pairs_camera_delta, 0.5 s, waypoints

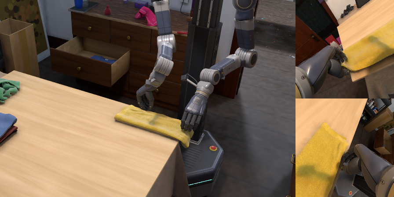R -2 44 1615, 17 89 42, -85 -8 51, 12, tips 15 33 124, 21 60 125, 4 61 125, -12 61 122, -28 63 109. L 165 115 1511, -24 89 40, 39 -29 87, 30, tips 15 -24 125, 21 -69 125, 4 -69 125, -12 -70 122, -28 -72 109. Base. Camera 943, 5 -84 -54

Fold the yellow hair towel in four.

R: position x=-1 y=-1 z=-8 rotation rx=-0.1 ry=+0.0 rz=+0.0 grip=+1 thumb thumb_x=+0 thumb_y=+0 thumb_z=+0 index index_x=+0 index_y=+0 index_z=+0 middle middle_x=+0 middle_y=+0 middle_z=+0 ring ring_x=+0 ring_y=+0 ring_z=+0 little little_x=+0 little_y=+0 little_z=+0 | L: position x=-4 y=+3 z=-4 rotation rx=-0.1 ry=+0.0 rz=+0.0 grip=-1 thumb thumb_x=+0 thumb_y=+0 thumb_z=+0 index index_x=+0 index_y=+0 index_z=+0 middle middle_x=+0 middle_y=+0 middle_z=+0 ring ring_x=+0 ring_y=+0 ring_z=+0 little little_x=+0 little_y=-1 little_z=+0 | base forward=+0 left=+0 turn_left=+0.0
